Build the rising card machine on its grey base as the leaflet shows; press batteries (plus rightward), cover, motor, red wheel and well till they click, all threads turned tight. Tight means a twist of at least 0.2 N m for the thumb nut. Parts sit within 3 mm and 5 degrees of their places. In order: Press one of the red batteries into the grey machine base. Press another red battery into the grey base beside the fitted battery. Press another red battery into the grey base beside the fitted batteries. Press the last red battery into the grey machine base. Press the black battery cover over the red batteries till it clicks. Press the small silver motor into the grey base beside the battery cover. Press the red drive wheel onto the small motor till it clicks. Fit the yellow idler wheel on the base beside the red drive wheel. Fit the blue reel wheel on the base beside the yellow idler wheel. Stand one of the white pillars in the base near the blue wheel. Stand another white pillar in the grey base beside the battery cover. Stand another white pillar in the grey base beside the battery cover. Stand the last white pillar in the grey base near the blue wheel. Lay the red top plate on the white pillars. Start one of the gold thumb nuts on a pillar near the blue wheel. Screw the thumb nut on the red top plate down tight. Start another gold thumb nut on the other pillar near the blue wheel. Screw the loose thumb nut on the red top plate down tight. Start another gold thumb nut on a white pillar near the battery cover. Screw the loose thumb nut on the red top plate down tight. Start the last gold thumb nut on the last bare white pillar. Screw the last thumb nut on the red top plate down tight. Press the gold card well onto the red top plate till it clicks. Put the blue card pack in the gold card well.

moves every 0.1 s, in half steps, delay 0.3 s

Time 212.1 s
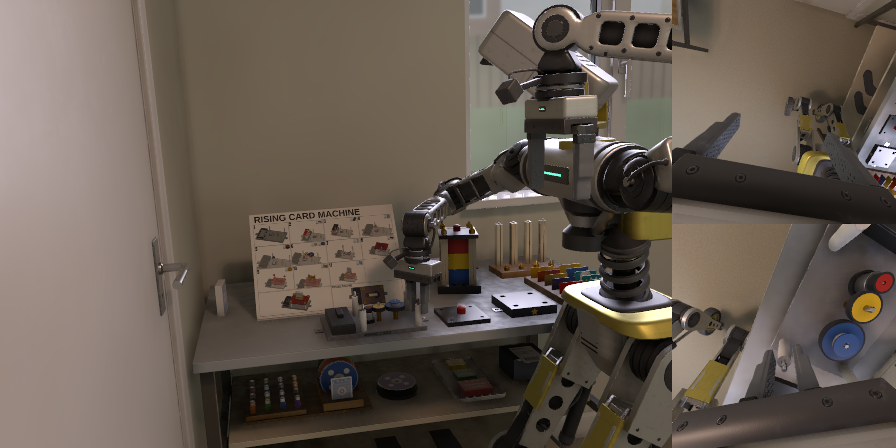C511 R541622585500600500427500568024e575563649 L574532452500600500486500599110e634495417

R499382531502482499500
R498388550500480500524
R498400572500480500500
R498422595500480497500
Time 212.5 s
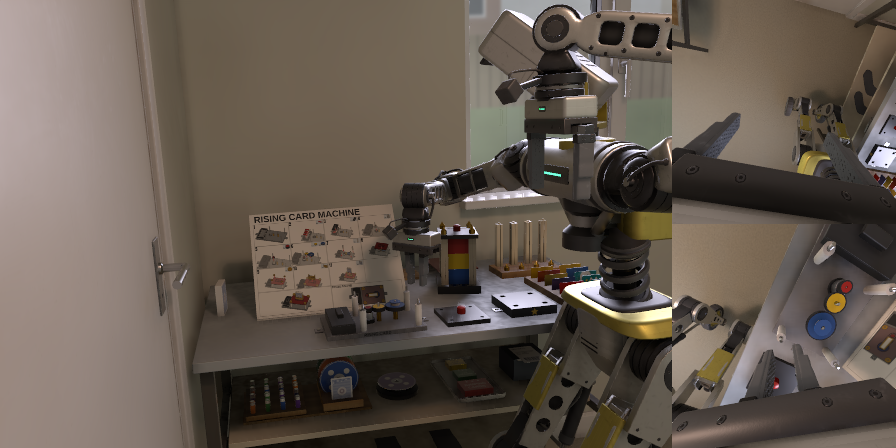C511 R541603588500600500424500565024e574556651 L574532452500600500486500599110e634495417

R500450614500480497500
R502476623500480500500
R504490626500478500500
R510498627500478500500
